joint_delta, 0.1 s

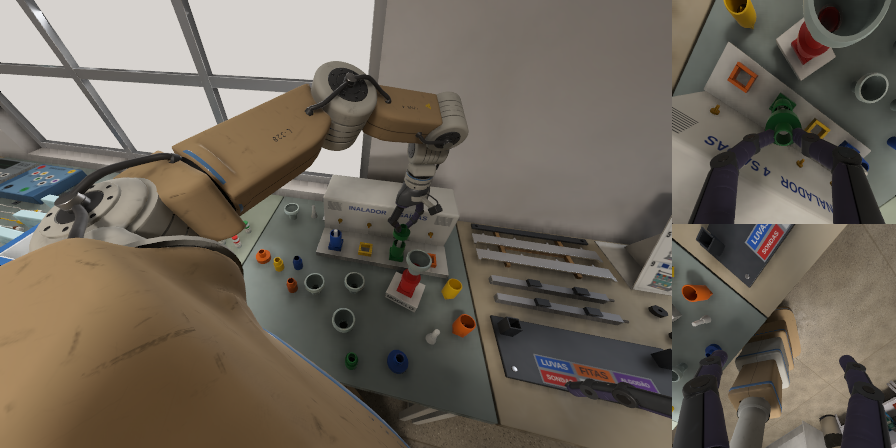R joints 136 17 -137 116 -44 32 -73, 336 -197 236, -10 3 -100, -27 -96 0, 126, tips 0 -74 146, 0 74 147. L joints 101 12 -121 53 -73 26 115, 510 256 157, 0 0 -100, -96 27 0, 15, tips 0 16 145, 0 -16 145. Torso joints 565. Base. Head 48 45. Camera 74 60 616, 47 52 -72, 74 -67 0

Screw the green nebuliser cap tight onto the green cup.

Rt500500500i500500500 L490493498490506498500485t500479490i500531484
